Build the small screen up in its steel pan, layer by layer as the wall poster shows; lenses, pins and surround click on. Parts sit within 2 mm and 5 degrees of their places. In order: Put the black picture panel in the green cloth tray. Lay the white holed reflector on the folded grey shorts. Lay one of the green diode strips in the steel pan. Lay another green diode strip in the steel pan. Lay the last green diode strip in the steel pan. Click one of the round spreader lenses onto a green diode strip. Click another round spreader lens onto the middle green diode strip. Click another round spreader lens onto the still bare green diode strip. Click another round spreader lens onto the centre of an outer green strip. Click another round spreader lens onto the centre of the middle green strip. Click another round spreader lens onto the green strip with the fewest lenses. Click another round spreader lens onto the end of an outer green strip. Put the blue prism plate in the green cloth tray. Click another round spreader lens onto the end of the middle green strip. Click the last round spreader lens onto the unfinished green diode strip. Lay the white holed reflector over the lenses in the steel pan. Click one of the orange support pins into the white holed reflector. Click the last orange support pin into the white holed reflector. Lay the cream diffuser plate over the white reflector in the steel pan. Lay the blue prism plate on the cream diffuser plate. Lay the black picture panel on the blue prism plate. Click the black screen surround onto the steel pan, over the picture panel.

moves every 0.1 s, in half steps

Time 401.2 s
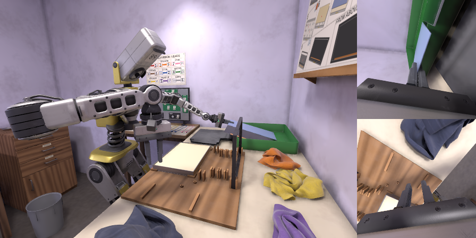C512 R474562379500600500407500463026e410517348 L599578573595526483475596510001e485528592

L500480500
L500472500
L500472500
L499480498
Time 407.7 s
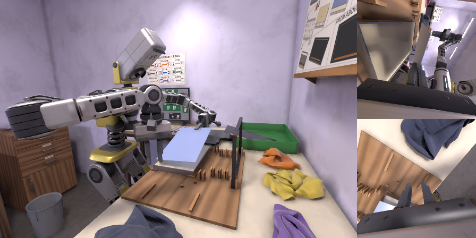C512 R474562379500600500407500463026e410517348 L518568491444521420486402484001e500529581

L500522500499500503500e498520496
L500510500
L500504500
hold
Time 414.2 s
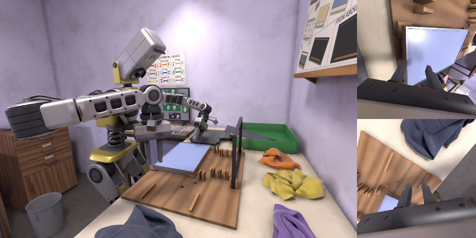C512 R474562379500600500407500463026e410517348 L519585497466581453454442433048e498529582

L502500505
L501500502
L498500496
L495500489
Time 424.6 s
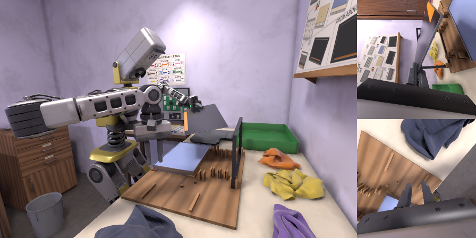C512 R474562379500600500407500463026e410516348 L529538500534510407518597517002e461506601

L468552453501526506500
L483532477498514505500
L493516490497506503500
L495514493499506503500
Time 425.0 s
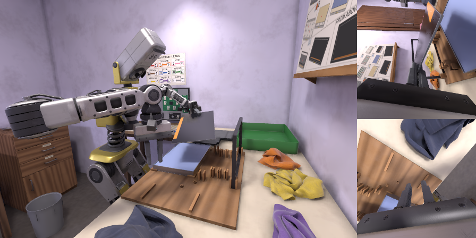C512 R474562379500600500407500463026e410516348 L525545495524512404517597517002e469511600

L494516492497506503500
L494516492495506504500
L494514492497506503500
L494514492497506503500
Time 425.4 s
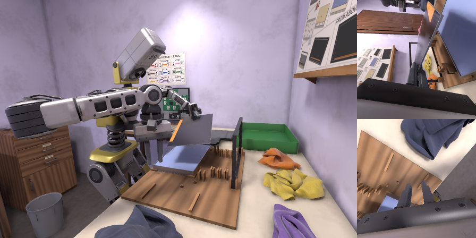C512 R474562379500600500407500463026e410516348 L524549494519513403516597516002e471514599

L494514492497506503500
L494516492497506503500
L494516492497506503500
Re502504499 L495518493497506503500e524492494
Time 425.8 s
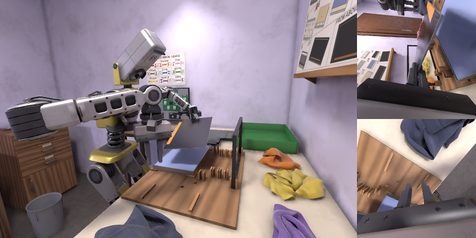C512 R474562379500600500407500463026e410518348 L522553492514513402515598516002e473516599

L493520494497506503500e525486493
L492530497499508503500e527490492
L490542498498508505500e528504490
L491532495498508505500e531494486
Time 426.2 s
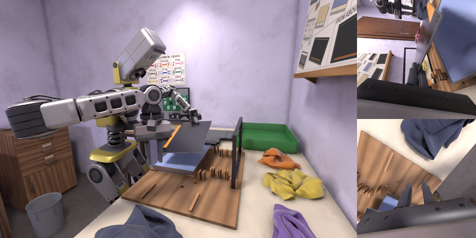C512 R474562379500600500407500463026e410517348 L521558492509514401514598516002e478513597

L491524495498508505500
L492522497499506503500
L491532500500506504500e536486478
L489544500498508505500e548484470
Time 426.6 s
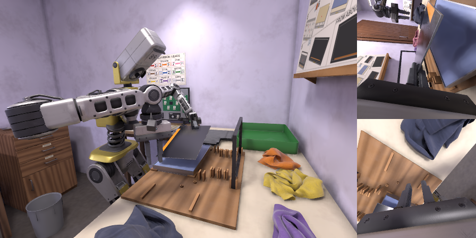C512 R474562379500600500407500463026e410517348 L519565491504516401512598516002e485510593

L494544501e549488468
L497530499499504503500e531494480
L498514501e515500489
hold
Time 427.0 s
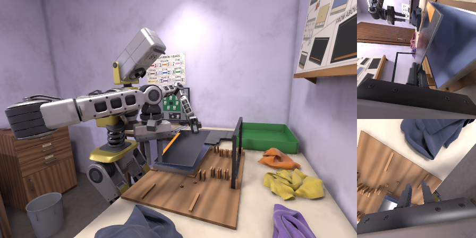C512 R474562379500600500407500463026e410517348 L519571491501516401512598517002e493509588

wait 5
L500496500
hold
hold
L498498501496500502500
hold
hold
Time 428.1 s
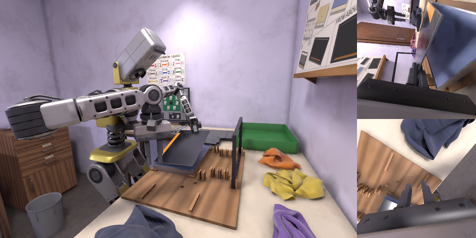C512 R474562379500600500407500463026e410517348 L519571491501516401512598516002e493509588

L499498498
L499502498495498502500e510496493
L499508498
L502512499
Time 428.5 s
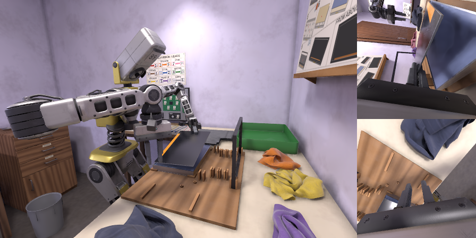C512 R474562379500600500407500463026e410517348 L519572491502515401511598515002e494509586

L502512499e515498489
L500512500e518494486
L500508500
L500504500
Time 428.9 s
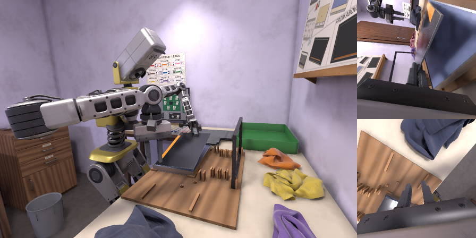C512 R474562379500600500407500463026e410517348 L519575491502515401511598515002e497509584

L497500499e507494495
L496500500e509488492
L493498499e508492492
L493498499e508492492
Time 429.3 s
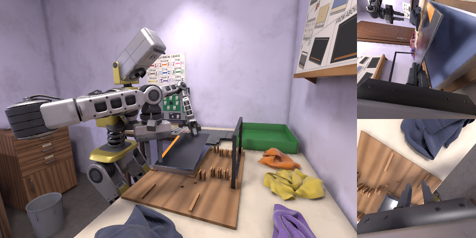C512 R474562379500600500407500463026e410517348 L518575491502515401511598515002e499507582

L495498498e505496496
L496498500
L498498501497502503500
L498500501498502505500
